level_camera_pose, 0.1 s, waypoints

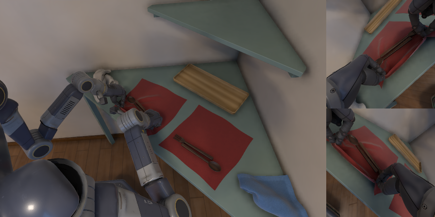R -95 757 451, -3 100 -3, 49 4 87, 0, tips 15 48 121, 22 53 124, 6 51 123, -10 43 56, -22 42 51. L -239 756 583, -3 100 -3, -80 -4 -59, 0, tips 14 -40 125, 23 -51 126, 3 -50 125, -10 -43 56, -22 -41 51. Base. Camera 776, -4 81 59, 100 5 0
R476689363497600497549504587000t500500500i500500500m500500500r500500500l500500500 L440689396497600497420496441000t500500500i500500500m500500500r500500500l500500500 B500500500

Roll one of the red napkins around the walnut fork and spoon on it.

R477688363496600495549507587001t503516491i499490495m500492495l501499501 L441688396496600495420493441000t505469486i496516493m502513493
